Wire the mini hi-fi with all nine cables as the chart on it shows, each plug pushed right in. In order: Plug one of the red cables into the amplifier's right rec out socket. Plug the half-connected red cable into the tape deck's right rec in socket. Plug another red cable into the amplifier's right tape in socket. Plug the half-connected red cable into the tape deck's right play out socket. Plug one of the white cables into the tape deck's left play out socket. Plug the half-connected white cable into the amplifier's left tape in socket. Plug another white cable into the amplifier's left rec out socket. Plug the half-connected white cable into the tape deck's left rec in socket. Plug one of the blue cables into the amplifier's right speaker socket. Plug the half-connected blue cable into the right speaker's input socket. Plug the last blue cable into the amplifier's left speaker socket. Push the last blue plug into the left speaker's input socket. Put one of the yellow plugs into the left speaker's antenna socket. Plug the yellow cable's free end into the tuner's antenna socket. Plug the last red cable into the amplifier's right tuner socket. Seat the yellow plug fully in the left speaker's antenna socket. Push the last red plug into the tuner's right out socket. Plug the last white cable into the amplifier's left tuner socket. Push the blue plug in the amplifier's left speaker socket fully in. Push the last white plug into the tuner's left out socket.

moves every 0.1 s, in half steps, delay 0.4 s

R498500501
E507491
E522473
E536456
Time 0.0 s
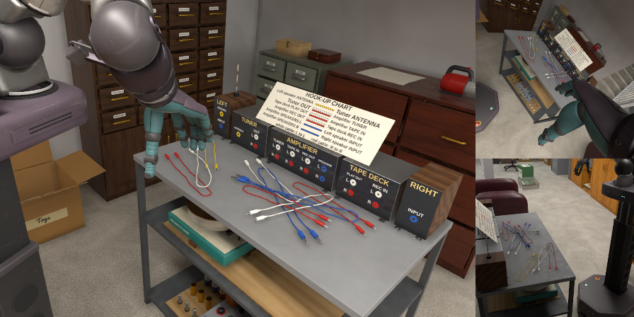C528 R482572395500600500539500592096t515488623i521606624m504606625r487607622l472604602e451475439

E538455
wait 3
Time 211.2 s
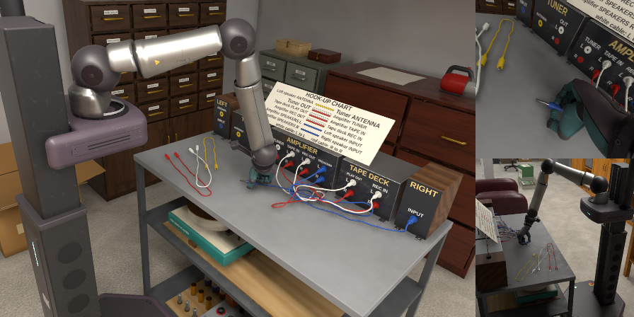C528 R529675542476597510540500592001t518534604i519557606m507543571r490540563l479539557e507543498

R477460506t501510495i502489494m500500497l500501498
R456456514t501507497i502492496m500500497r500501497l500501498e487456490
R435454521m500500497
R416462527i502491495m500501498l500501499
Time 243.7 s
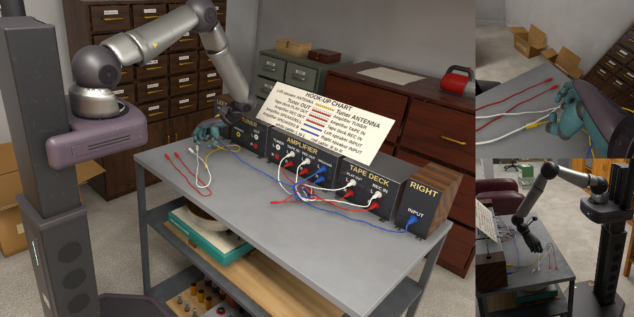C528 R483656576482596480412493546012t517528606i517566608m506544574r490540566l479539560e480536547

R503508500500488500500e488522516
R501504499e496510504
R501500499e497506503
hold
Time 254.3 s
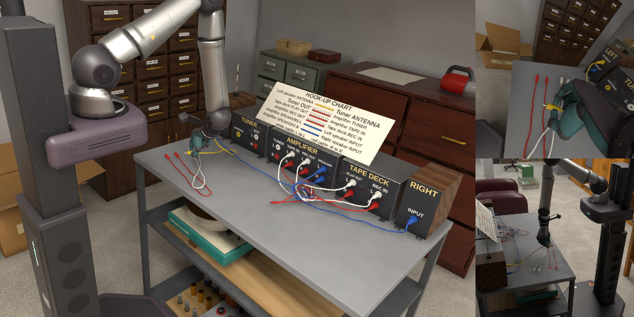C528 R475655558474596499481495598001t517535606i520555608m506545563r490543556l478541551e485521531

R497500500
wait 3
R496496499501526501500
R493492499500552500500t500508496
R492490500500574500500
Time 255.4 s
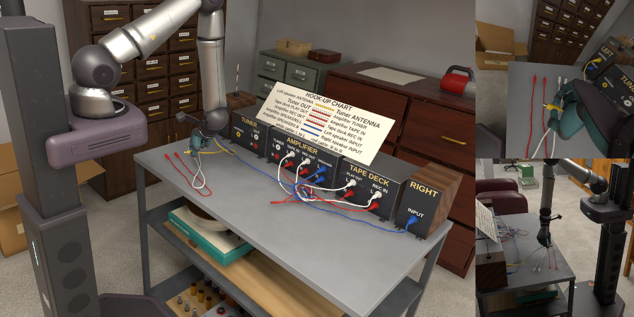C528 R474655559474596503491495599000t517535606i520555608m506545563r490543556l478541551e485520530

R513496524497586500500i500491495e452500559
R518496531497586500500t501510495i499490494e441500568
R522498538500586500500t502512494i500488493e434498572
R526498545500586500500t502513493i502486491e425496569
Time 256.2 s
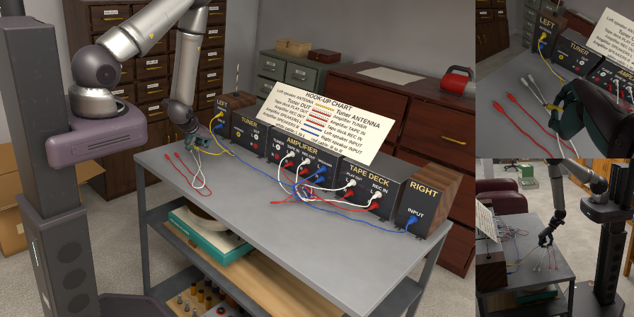C528 R476653566484596521573498568000t516535606i519555608m506545563r490543556l478541551e476518539

R541504578501584501500
R543504583501582501500e429522551
R543506585503582503500e461534540
R546510585503582503500e499548530
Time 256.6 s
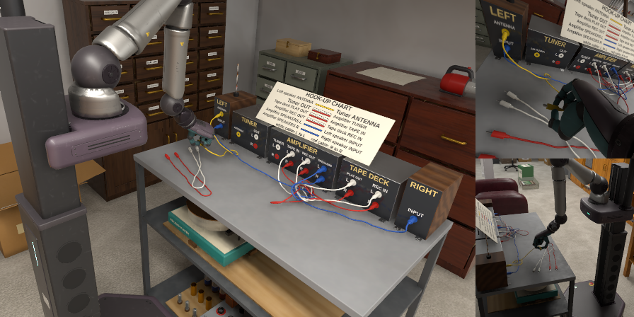C528 R482653575495597526596498528000t516535606i519555608m506545563r490543556l478541551e464518549

R548514585502582504500
R550520584502578504500
R553526581499572504500
R550530573500558503500
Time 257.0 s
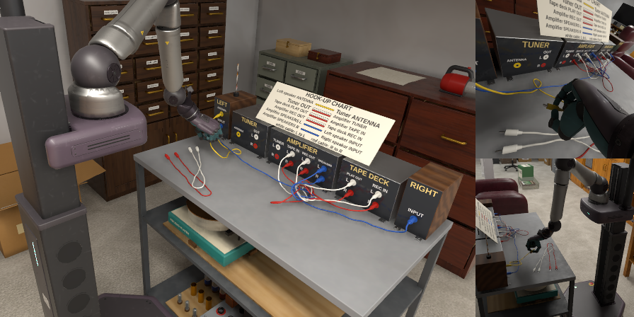C528 R490654588507596526598498483000t516535606i519555608m506545563r490543556l478541551e452520557

R548530563500544503500
R539526546501528501500
R529520531
R516512515
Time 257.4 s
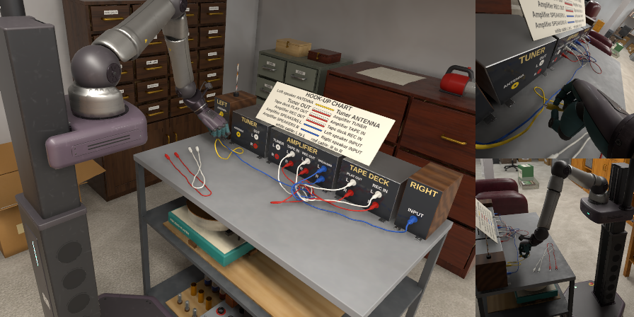C528 R498656600515596523585499447000t516535606i519555608m506545563r490543556l478541551e457532561

Rt502515492i503485490
Rt501510495i502489493l500501500
Rt501507497i502492495
hold
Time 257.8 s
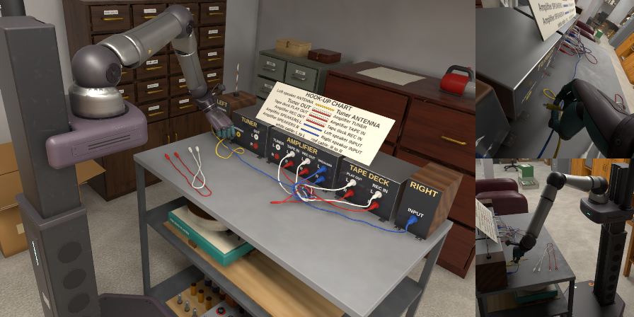C528 R505662611519597518570500428000t516535606i519555608m506545563r490543556l478541551e462545563

Ri499493496
R500498497500502500500
hold
hold
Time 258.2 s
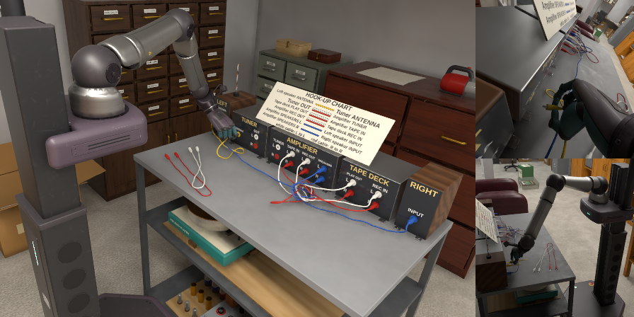C528 R506663612519597518569500428000t515535606i521555608m506545563r489543556l478542551e462547564

Ri501492495
Rt501506497
Rt501505497i501493496
Rt501505498i501494497
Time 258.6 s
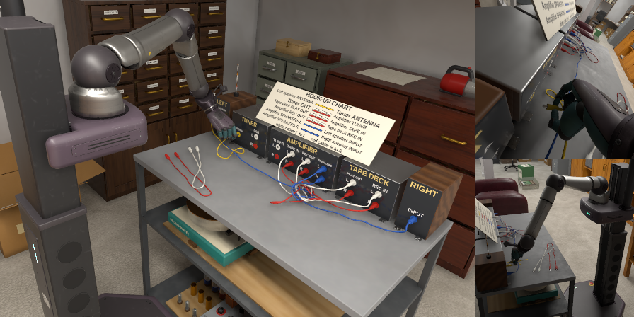C528 R506663612519597518569500428000t515535606i519555608m506545563r489543556l478542551e462547564

Rt501504498
Ri501495497l501499500
hold
Rm500500501r500500501l501499501
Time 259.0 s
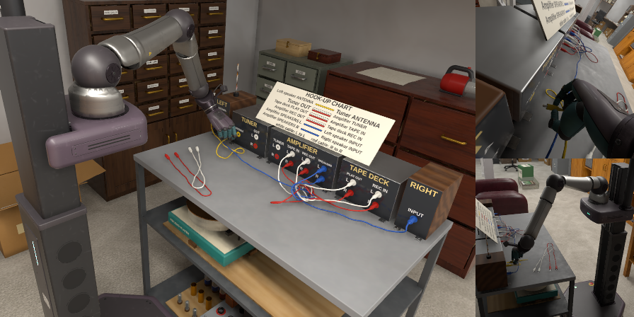C528 R506663612519597518569500427001t516534606i519555608m506545563r489543556l478542551e462547564

hold
hold
Rm500500501
hold
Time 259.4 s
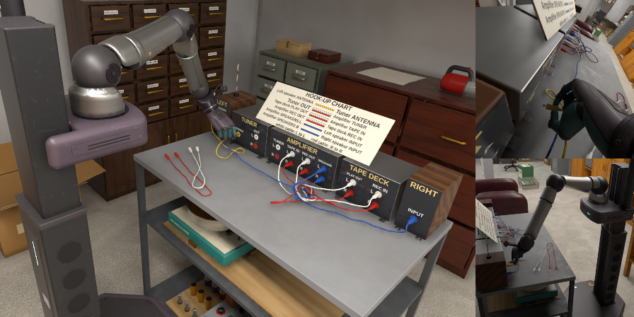C528 R506663612519597518569500427001t516534607i519555608m506545563r489543556l478542551e462547564

R503498497t501504498r500499501
Ri501495497m500500501l500500501
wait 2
R507498504499510501500
R513496510497522506500
R519496515495530509500
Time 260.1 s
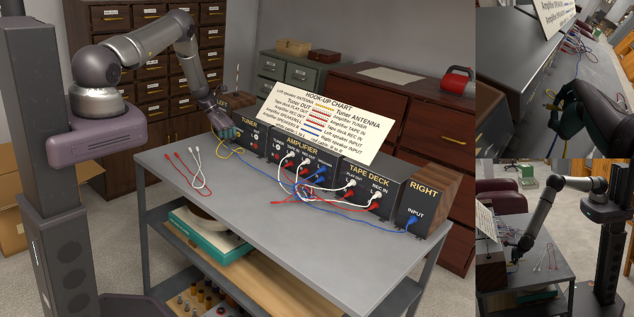C528 R507663611519597518569500427001t516534607i519555608m506545565r490542558l478541552e462547564

R522496515495532509500
R520498514496524507500
R517498514l501500500
R517496514
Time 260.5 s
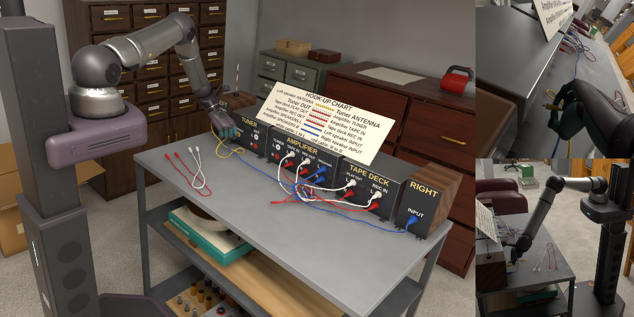C528 R507662612519597516565500424001t516534607i519555608m506545565r490542558l478541553e463549564

R516496512500502500500
R513496510
hold
Rt502505498i501494497m500500499r500501499
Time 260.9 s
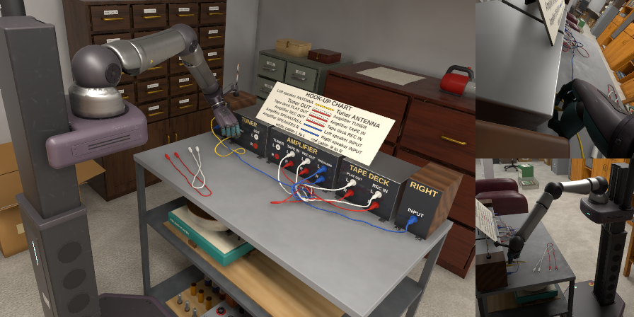C528 R511662615517598511554500416001t516534607i519555608m506545565r490542558l478541553e464558564

Rl500500499
Rt502506497i501493496m500500498
Rt503507497i501492496r500500499
Rt503509496i501490494
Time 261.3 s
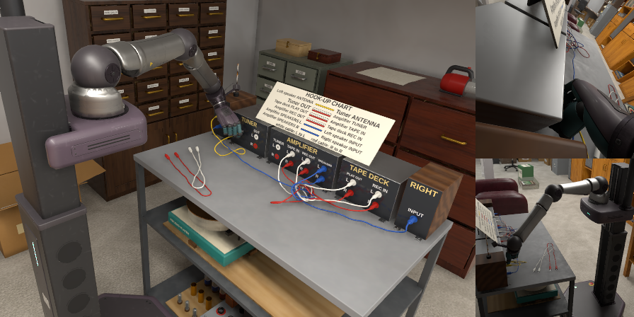C528 R512662616517598511553500415001t515534606i519555608m506545565r490542558l478541552e464561564

Rt503512494i502488492
R500498500l500501499
R504496501i503487492
R507496504r500501499
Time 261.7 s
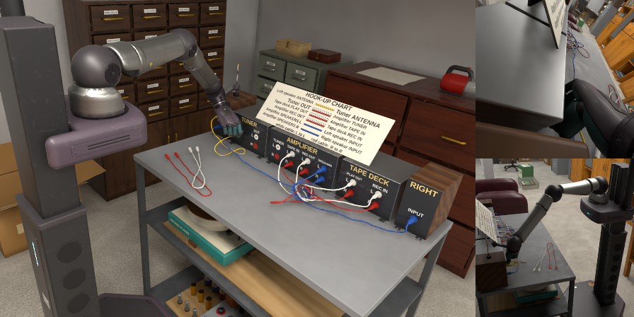C528 R512662617517598511553500415000t515535606i520555608m506545563r490543557l478541552e464562564

R510496507
R511496508t504512494
hold
hold
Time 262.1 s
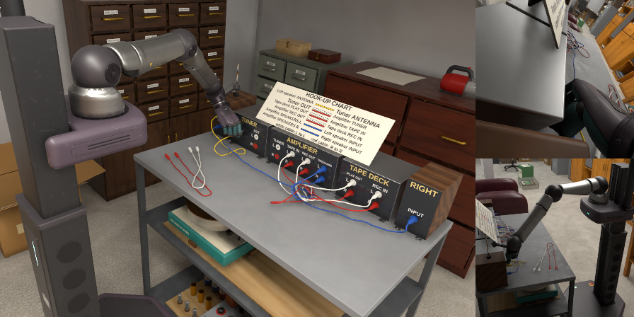C528 R512662617517598511553500415000t514535606i519555608m506545563r490543556l478542551e464562564

hold
hold
R503498500t503506497i502493496
R501498496t500499500i500499500
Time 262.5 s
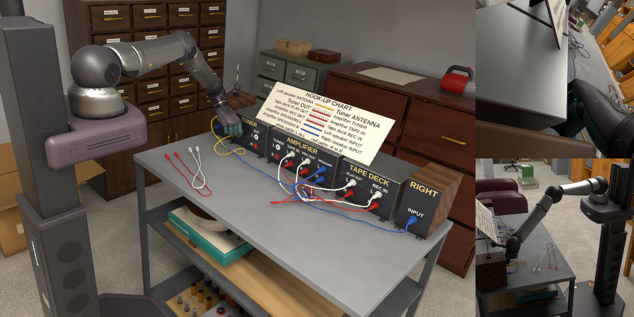C528 R513662617517598510553500415000t513535606i519555608m506545563r490543556l478542551e464563564

Rt500498500i500502500
R500498494t500495502i499504500
Rt500495501i499504500
R496498493501498499500t500497500i499503500
R487496485506482494500t502501499i500504500m500499504r500499502l500499501e496452502
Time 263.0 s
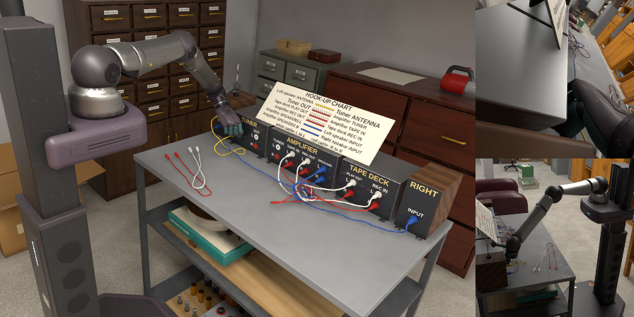C528 R513662617517598511553500415000t513535605i519556608m506545563r490543556l478542551e464563564

R478498476510466487500t504501500m500499506r500498506l501497503e484416499
R474496472510462487500i500502500m500500506r500499504l501498504e480414500
R480498478508472491500m500500506r500497504l501499506
Rt501500500m500500505r500498504
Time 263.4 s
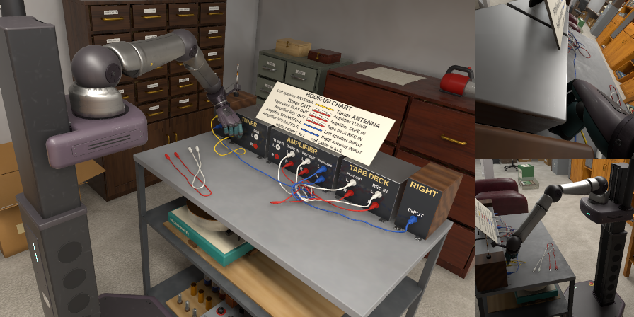C528 R513662617517598511554500416008t513530606i518561608m506545563r490543556l478542551e464562564

Rm500500504l500500504
Rt501500500r500500502
Rm500500501r500500502
hold
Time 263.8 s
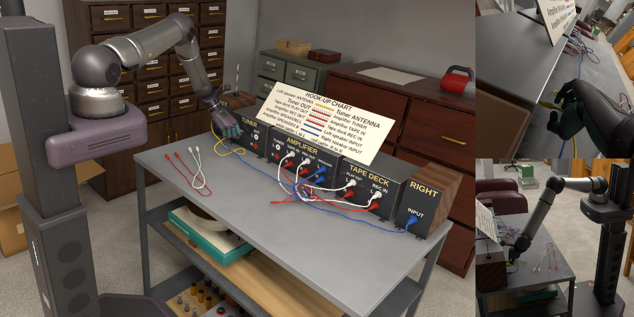C528 R510662614521596519568500426008t516531606i518563608m506544571r490540562l478539556e462550564

R498498496t500505500i500495500r500501501
hold
R497498494i500494500
Ri501494500
Rt500501500i501494500
Rt500497500i501494499
